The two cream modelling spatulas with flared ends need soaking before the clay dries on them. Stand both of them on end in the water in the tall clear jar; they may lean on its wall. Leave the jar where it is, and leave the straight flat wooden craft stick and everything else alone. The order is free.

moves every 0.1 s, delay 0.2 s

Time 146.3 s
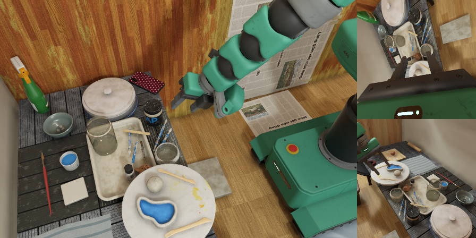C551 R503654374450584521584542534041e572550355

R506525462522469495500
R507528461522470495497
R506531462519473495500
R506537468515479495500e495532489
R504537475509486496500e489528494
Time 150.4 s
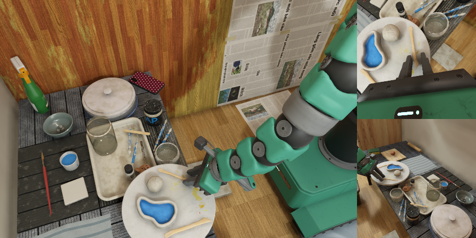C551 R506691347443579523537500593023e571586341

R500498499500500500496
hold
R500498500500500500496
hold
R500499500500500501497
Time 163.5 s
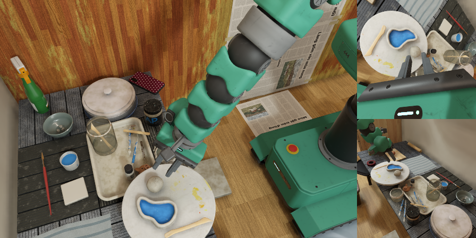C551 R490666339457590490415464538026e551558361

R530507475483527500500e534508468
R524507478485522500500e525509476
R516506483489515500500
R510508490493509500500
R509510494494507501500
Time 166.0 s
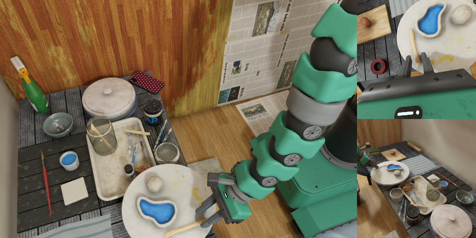C551 R514688316441579481469500595026e564579344

R500504500
R500504500
R500505500e501508504
R500505500
R501505501
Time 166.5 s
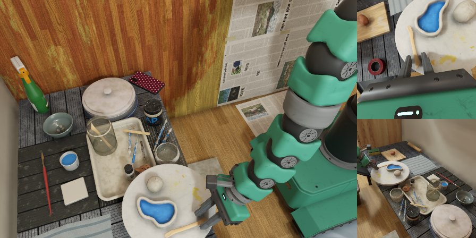C551 R514691316442579480468500595026e564582345

R500499501
hold
R500499500
hold
hold
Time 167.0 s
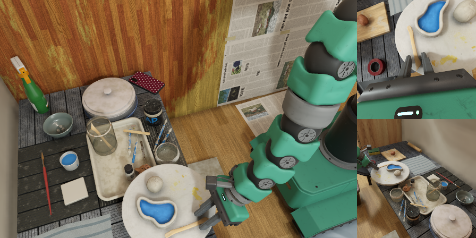C551 R514691316441579480468500595026e564582345

hold
hold
R501498501500500500496
hold
hold
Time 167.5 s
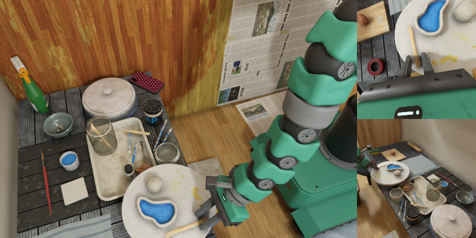C551 R514691316442579480468500595026e564582345

R499499500500500500496
hold
R500498500500500500496
hold
R501499500500500500496
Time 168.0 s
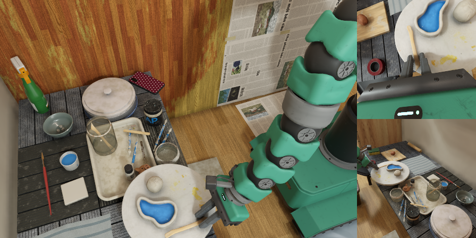C551 R514691316442579480468500595014e564582346

hold
hold
hold
R500497500500500500497
R500493500
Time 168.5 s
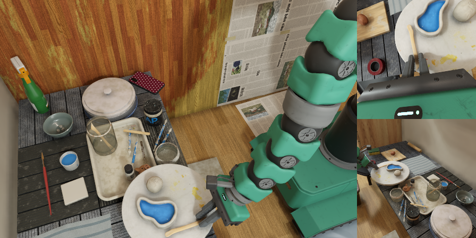C551 R514691316442579480468500595013e564582345

R500485500500500500497
R499477500
R497470501
R495467504
R494471506
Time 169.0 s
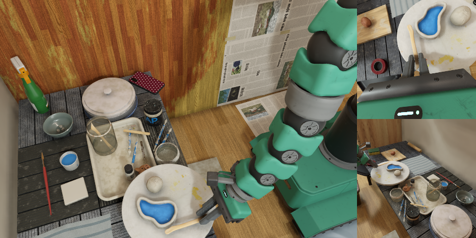C551 R514684316442579480468500595013e564573348

R493477506
R495487504
hold
R501499500
R501499500
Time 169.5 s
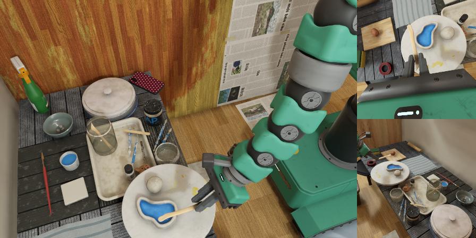C551 R511672319442579480468500595013e564564352

R500498500
R498496501502497501500
R496492504505494502500
R491486508510488503500
R487481511514483504500
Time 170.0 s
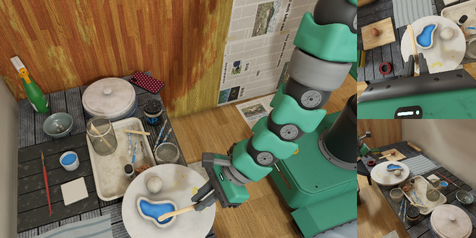C551 R511671319442579480465497594013e564563352

R483479514517479504500
R482479516519477504500
R479478518520476505500
R477479520521474505500
R475481522522472505500
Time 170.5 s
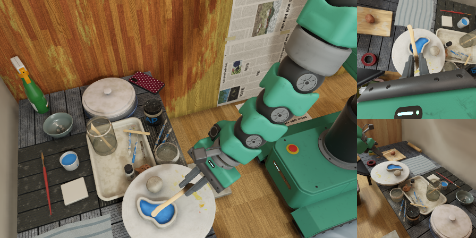C551 R502661327443580483435468569012e565553350

R472483523522471505500
R471485525522471504500
R470487527523470504500
R467488526522470505500
R468491528522470504500
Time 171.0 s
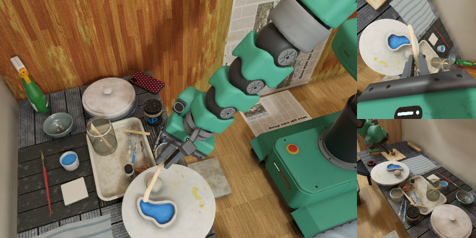C551 R487652340445582486417445507012e559550359

R466490529521470504500
R466492530521470503500
R465494530522470503500
R466497530522470503500
R464496530521469504500
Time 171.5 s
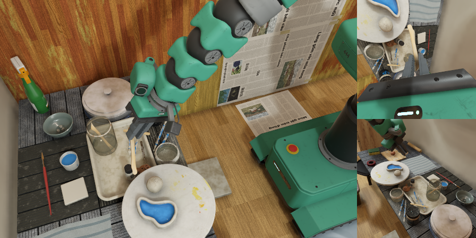C551 R469648356447584490437453438012e545552375

R465498532521469503500
R464500531520470502500
R464500530519471502500
R470503526517474502500
R475503521514478502500
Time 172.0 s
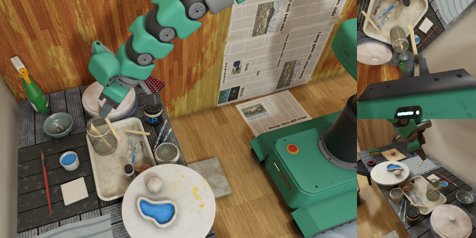C551 R449648374450586493487485402012e532562389

R482504515510484501500
R489502510505491501500
R494500504502496501500
R498499502501498500500
R499498500
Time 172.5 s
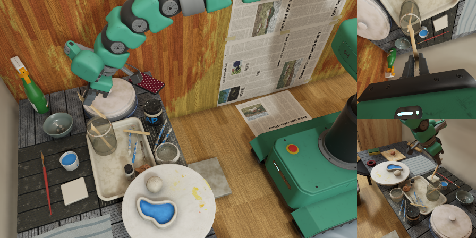C551 R438650383450587495519505402012e527573396

hold
R500498500500500501500
R500498500
hold
hold
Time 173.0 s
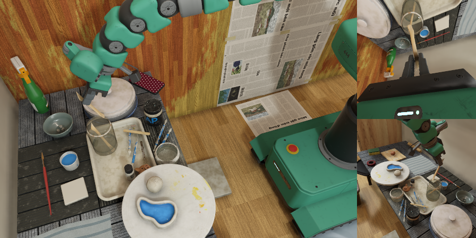C551 R437650383450586495520505402012e527573396

R497502499501499499500
R494507499
R491518500500501499500
R491526501499501498500
R497532501e496535497
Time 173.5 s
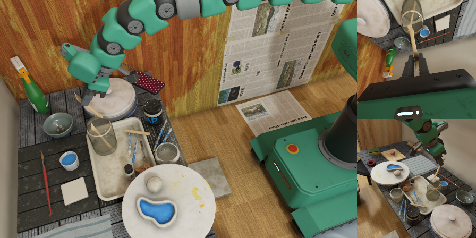C551 R435653383451587495521506402012e525581396

R503535503
R506533502
R506531504
R506527503
R504522502
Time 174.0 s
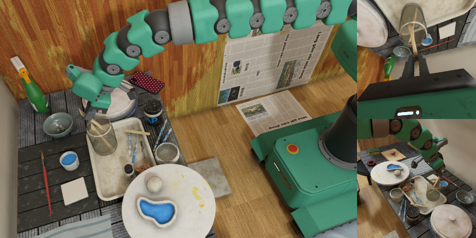C551 R435669384453588495520505402012e524594395

R503517501
R502514501
R501508501
R501504500
hold
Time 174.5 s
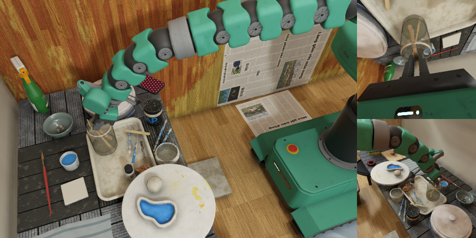C551 R437682385453588495520505402012e524602396

hold
hold
R500499500500501500505
R500498500
R501494500500501501500
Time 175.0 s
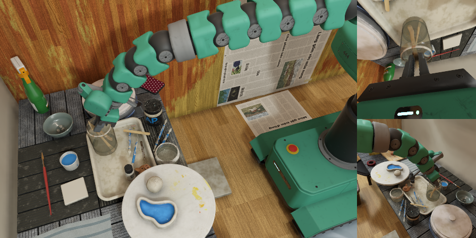C551 R437683385452588495520505402012e524602396

R501488500
R503478500
R505469501500500500504
R512462501
R517460502499501499517
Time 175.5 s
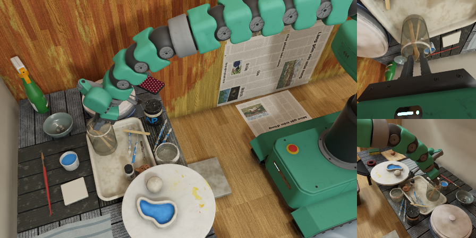C551 R438676385451587495518505402022e525591395

R523462503498503500500e514449505
R528467504498504500512
R527473504498504500500
R523480502498504499505
R515486501498503499500
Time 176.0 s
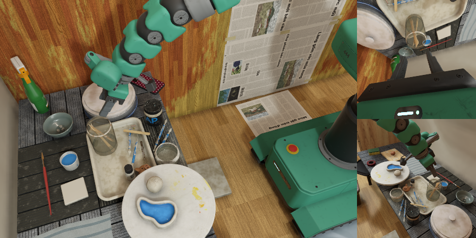C551 R449657386450586495514503401050e533564396

R509492500
R504496500499501499500
hold
R501499501
hold
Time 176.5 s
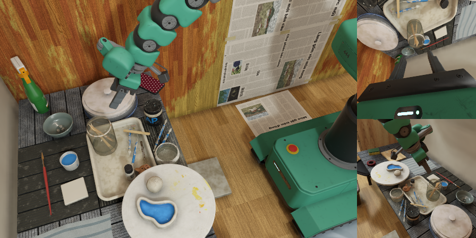C551 R455652387450587495510500401055e536558396

hold
hold
hold
hold
hold
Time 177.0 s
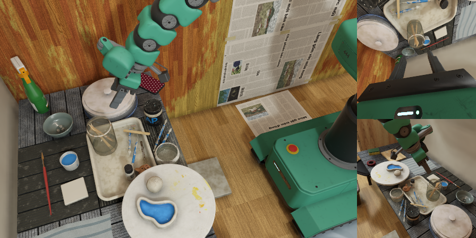C551 R456652387450587495510500401055e536558396

hold
hold
hold
hold
hold
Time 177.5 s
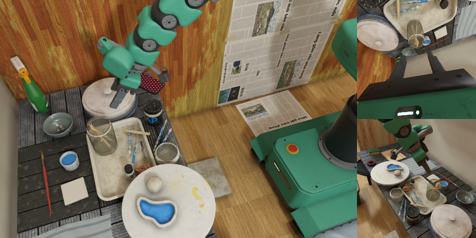C551 R456652387450587495510500401055e536558396

hold
hold
hold
hold
hold
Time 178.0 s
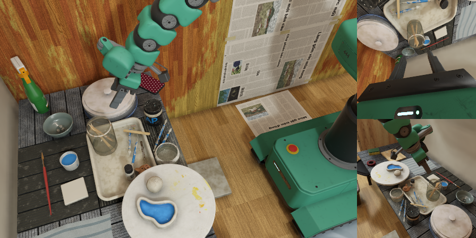C551 R456652387450587495510500401055e536558396

done
